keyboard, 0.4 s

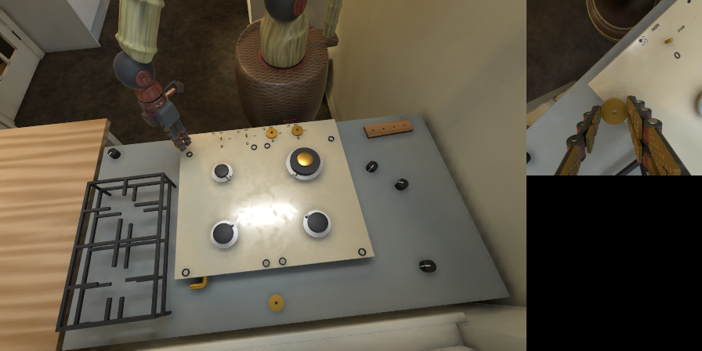R -303 647 438, -1 100 0, 83 0 -56, 38. Base. Camera 747, -3 91 42, 100 4 0

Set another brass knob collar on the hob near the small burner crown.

> d87 r7 w22 q1 x9
